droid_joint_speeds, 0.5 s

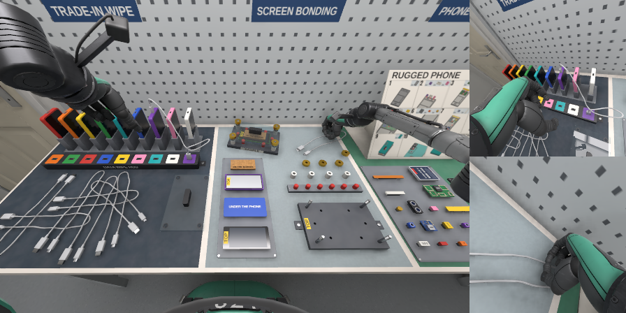R joints 77 43 -89 44 96 -36 -10, 675 -395 -4, 1 1 -100, 99 12 1, 0, tips 18 39 107, 19 52 108, 7 43 66, -10 40 59, -21 40 53. L joints 138 72 -120 134 67 -82 107, 447 239 243, 18 -22 -96, -77 -64 1, 26, tips 15 -19 124, 15 -75 125, 6 -43 74, -10 -41 66, -21 -39 59. Torso joints 284. Base. Head 0 43. Camera 119 0 487, 67 0 -74, 0 -100 0

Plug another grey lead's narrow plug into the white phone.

[0.14, 0.13, -0.12, 0.24, -0.05, -0.01, 0.16, 0.99, 0.000, 0.000, 0.000, 0.000, 0.000, 0.000, 0.000, 0.002, 0.000, -0.002, 0.004, -0.003, -0.001, 0.002, -0.002, -0.01, 0.00, -0.01, 0.00, -0.01, 0.00, 0.00, 0.74, 0.000, 0.000, 0.000, 0.000, 0.000, 0.000, 0.000, 0.000, 0.000, 0.000, 0.000, 0.000, 0.000, 0.000, 0.000, 0.003, 0.000, 0.000, 0.000, 0.00, 0.00]
